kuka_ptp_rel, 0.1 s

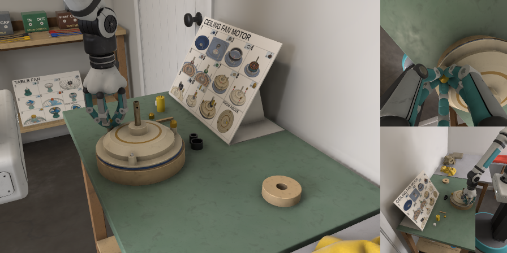R joints -35 15 131 1 34 119, 374 223 89, -1 0 -100, 10 -100 0, 13, tips 0 -14 146, 14 -5 146, 9 12 146, -8 11 146, -13 -4 147. Torso joints 661. Base. Camera 197 -640 511, 38 80 -46, 90 -43 -1

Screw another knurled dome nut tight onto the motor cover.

PTP_REL {A1 -0.09, A2 -0.04, A3 0.07, A4 -0.30, A5 -0.09, A6 11.83}
GRIP(0.0)
